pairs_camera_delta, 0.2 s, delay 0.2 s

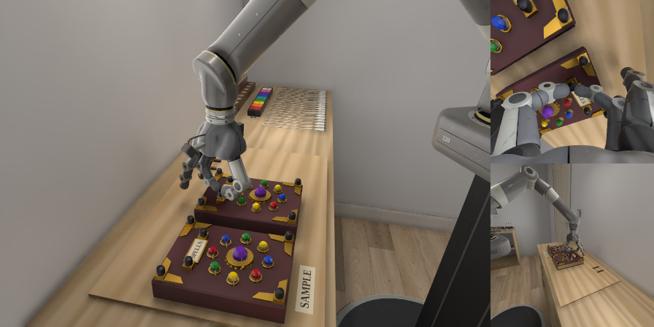R -55 65 779, -2 88 47, -74 -33 59, 7, tips 0 -17 158, 30 95 176, 0 13 160, -30 99 175. Base. Camera 502, 3 -88 -47

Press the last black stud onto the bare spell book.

position x=+0 y=+16 z=+9 grip=-7 thumb thumb_x=+0 thumb_y=+20 thumb_z=-14 index index_x=+0 index_y=+1 index_z=-1 middle middle_x=+0 middle_y=-32 middle_z=-24 ring ring_x=+0 ring_y=+0 ring_z=+0 | base forward=+0 left=+0 turn_left=+0.0
